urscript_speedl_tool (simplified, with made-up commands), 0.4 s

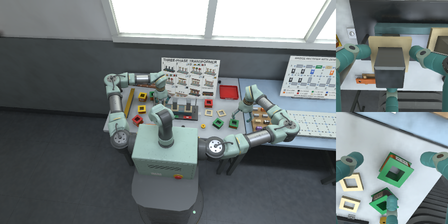R 454 1082 745, 0 100 1, -31 1 -95, 85, tips 0 -51 147, 44 25 147, -44 25 147. L -81 1071 856, -1 100 -2, 91 2 41, 55, tips 0 35 147, 34 -21 147, -27 -16 146. Base. Camera 1175, -3 81 59, 100 3 0

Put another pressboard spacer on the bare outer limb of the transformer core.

right: speedl(in_tool([0.000, 0.000, 0.000, 0.00, 0.00, 0.00]), a=5)
right: rq_move(101)
right: set_thumb([0.000, 0.000, 0.000])
right: set_index([0.000, 0.000, 0.000])
right: set_middle([0.000, 0.000, 0.000])
left: speedl(in_tool([0.001, 0.001, 0.083, 0.00, 0.00, 0.00]), a=5)
left: rq_move(183)
left: set_thumb([0.000, 0.004, 0.000])
left: set_index([0.004, -0.004, 0.001])
left: set_middle([0.000, 0.000, 0.000])
set_base([0.000, 0.000, 0.000])
